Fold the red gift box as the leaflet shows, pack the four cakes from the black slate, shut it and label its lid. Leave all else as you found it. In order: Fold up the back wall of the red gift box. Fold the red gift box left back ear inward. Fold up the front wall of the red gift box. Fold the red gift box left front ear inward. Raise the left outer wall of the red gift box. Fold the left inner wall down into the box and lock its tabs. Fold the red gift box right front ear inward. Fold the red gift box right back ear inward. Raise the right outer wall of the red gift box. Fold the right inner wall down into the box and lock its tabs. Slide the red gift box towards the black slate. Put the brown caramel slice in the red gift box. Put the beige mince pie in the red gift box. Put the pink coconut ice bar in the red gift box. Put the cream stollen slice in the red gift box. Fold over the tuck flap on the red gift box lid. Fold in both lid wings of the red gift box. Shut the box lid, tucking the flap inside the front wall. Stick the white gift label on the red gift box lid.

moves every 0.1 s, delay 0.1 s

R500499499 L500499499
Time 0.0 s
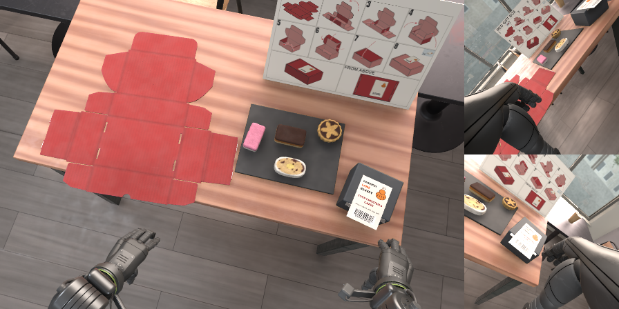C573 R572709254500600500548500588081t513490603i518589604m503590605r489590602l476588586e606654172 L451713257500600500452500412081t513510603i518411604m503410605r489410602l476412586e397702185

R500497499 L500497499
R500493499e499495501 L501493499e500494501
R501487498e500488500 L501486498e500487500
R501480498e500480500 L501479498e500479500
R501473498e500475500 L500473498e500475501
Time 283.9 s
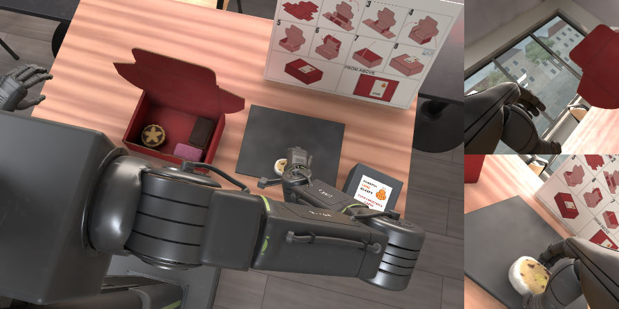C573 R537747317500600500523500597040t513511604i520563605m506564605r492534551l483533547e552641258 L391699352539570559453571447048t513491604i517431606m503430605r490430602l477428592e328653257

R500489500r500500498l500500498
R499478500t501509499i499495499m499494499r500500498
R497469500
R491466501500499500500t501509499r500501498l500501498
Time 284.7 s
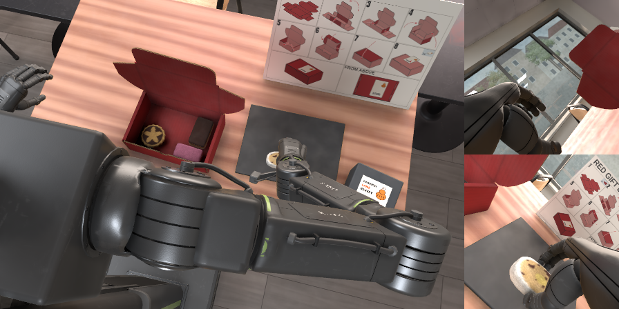C573 R526731320501600500507500600037t513512604i520561605m505562605r492534548l482534543e556632258 L391699352539570559453571447048t513491604i517431606m503430605r490430602l477428592e328653257

R441480513501461499500
R443482513501459499500
R445485513501458499500
R448487515501458499500
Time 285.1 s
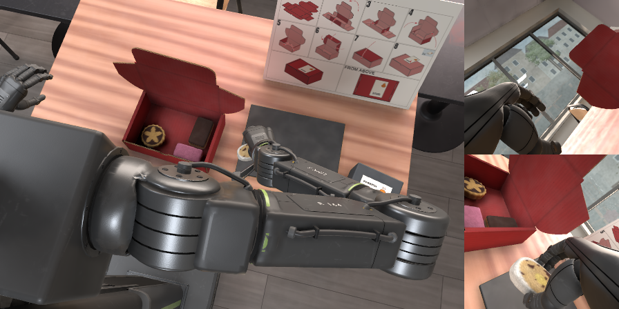C573 R507725324502600502463499593036t513513604i520561605m505562605r491535547l482535542e556632264 L391699352539570559453571447048t513491604i517431606m503430605r490430602l477428592e328654257

R448489517501458499500
R447490521502458499500
R444492525502458499500e485490578
R443493530501460498500
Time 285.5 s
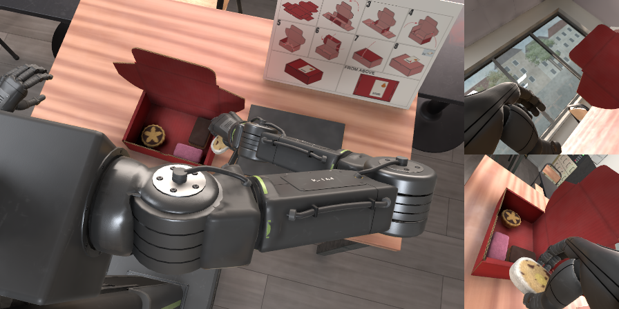C573 R489722331502600505424498565036t513513604i520561605m505561605r491535547l482535542e554632282 L391699352539570559453571447048t513491604i517431606m503430605r490430602l477428592e328654257

R443495534501466498500t499508499r500501500
R443498536501474498500
R446502533501484498500
R452505528500492499500
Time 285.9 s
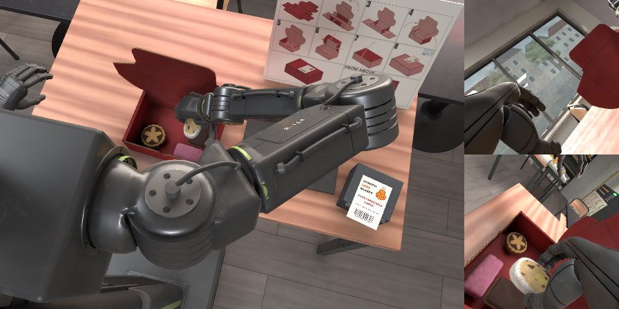C573 R470722342502600506407500537036t512513604i520561605m505562605r491536547l482535542e542628310 L391700353539570559453571447048t513491604i517431606m503430605r490430602l477428592e328653257

R467504518
hold
hold
hold
